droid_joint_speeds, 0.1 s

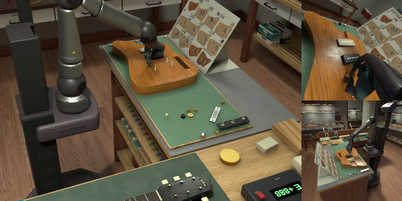R joints -33 5 -31 117 -134 -39 106, 454 111 930, 0 0 -100, 70 71 0, 7, tips 18 31 106, 18 62 108, 6 44 66, -10 42 59, -22 40 53. Torso joints 558. Base. Camera -184 -1321 1831, 33 74 -58, 92 -39 2

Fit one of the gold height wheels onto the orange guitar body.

[0.02, 0.04, 0.01, 0.02, 0.07, 0.03, -0.08, 0.97, 0.000, 0.000, 0.000, 0.000, 0.000, 0.000, 0.000, 0.000, 0.000, 0.000, 0.000, 0.000, 0.000, 0.000, 0.000, 0.000, 0.000, 0.000, 0.00]
